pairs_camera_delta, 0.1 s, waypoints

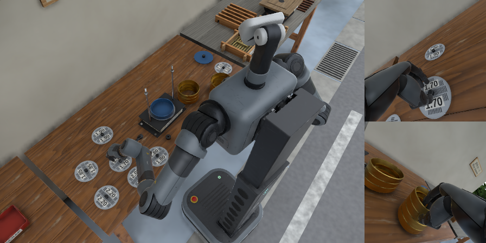R 251 -190 1571, -14 25 96, -38 -91 19, 18, tips 17 29 124, 25 64 125, 6 63 125, -14 64 121. L -317 178 1371, 0 57 82, 92 33 -23, 27, tips 17 -25 124, 25 -69 125, 6 -69 124, -15 -69 121. Base. Camera 1274, 0 -58 -82

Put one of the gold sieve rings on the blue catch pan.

R: position x=+0 y=+0 z=+1 rotation rx=+0.1 ry=-0.1 rz=-0.3 grip=-6 thumb thumb_x=+0 thumb_y=+3 thumb_z=+0 index index_x=+0 index_y=-3 index_z=+0 middle middle_x=+0 middle_y=-3 middle_z=+0 ring ring_x=+0 ring_y=-2 ring_z=+0 | L: rotation rx=+0.0 ry=+0.7 rz=+0.3 grip=+1 thumb thumb_x=+0 thumb_y=-1 thumb_z=-1 index index_x=+0 index_y=+0 index_z=+0 middle middle_x=+0 middle_y=+0 middle_z=-1 ring ring_x=+0 ring_y=+0 ring_z=+0 | base forward=+0 left=+0 turn_left=+0.0
